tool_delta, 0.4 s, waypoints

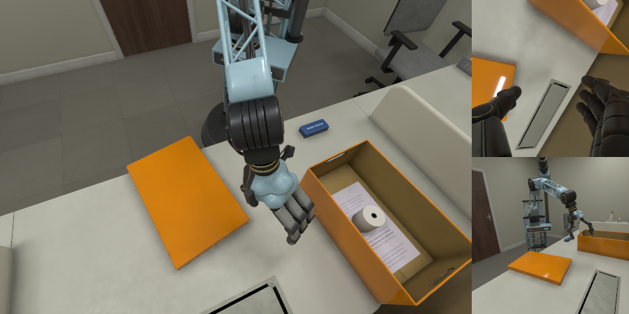R 108 546 181, 25 94 -24, 71 -34 -62, 112, tips 0 -68 176, 30 66 178, 0 66 179, -30 66 178. Camera 793, 2 84 54, 100 -2 0

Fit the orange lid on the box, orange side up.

R411423491499505554501t500499500i500500500m500500500r500500500
